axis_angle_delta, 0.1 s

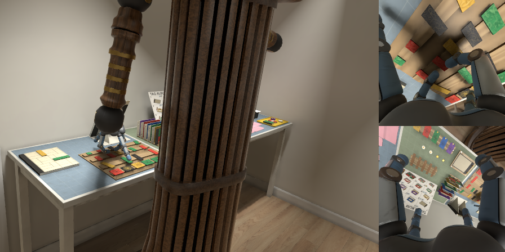R 534 -401 1246, 0 0 -100, 0 100 0, 195, tips 0 -110 179, 109 0 179, 0 109 179, -109 0 179. L 450 163 837, 0 0 -100, 30 -95 0, 29, tips 0 25 163, 146 0 157, 0 -24 163, -140 0 163. Base. Camera -936 681 1470, 77 -56 -29, -56 -82 11

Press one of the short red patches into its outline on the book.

right position: 0.0 0.0 0.0; rotation: -0.80 -0.59 -0.08 0.1
left position: 0.0 0.0 -1.0; rotation: -0.65 0.01 -0.76 0.1; gripper: 2.9; thumb: 0.0 0.0 0.0; index: -0.1 0.0 0.1; middle: 0.0 0.0 0.0; ring: -0.6 0.0 -0.6
base: 0.0 0.0 0.0
